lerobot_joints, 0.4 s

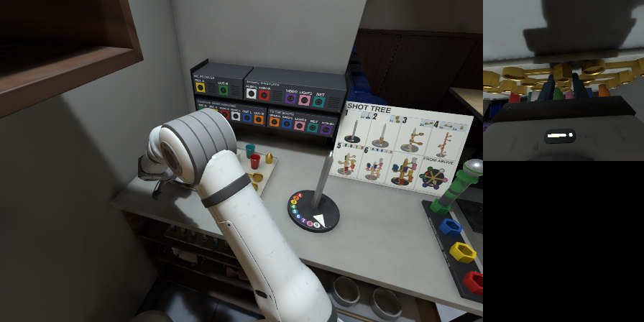R joints -38 41 93 -61 46 112, 656 281 33, 59 -33 -73, 49 87 0, 33. Torso joints 379. Base. Head -6 39. Camera 9 141 621, 77 -8 -63, -11 -99 0
{"j1.pos": -37.5, "j2.pos": 41.1, "j3.pos": 92.9, "j4.pos": -61.4, "j5.pos": 45.5, "j6.pos": 112.0, "grip.pos": 30, "t1.pos": 378.9, "forward.pos": 0.0, "left.pos": 0.0, "turn_left.pos": 0.0, "pan.pos": -6.2, "tilt.pos": 39.2}

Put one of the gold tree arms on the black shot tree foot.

{"j1.pos": -37.5, "j2.pos": 39.0, "j3.pos": 92.5, "j4.pos": -59.3, "j5.pos": 46.9, "j6.pos": 109.2, "grip.pos": 0, "t1.pos": 379.0, "forward.pos": -0.1, "left.pos": 0.0, "turn_left.pos": 0.0, "pan.pos": -6.2, "tilt.pos": 39.2}
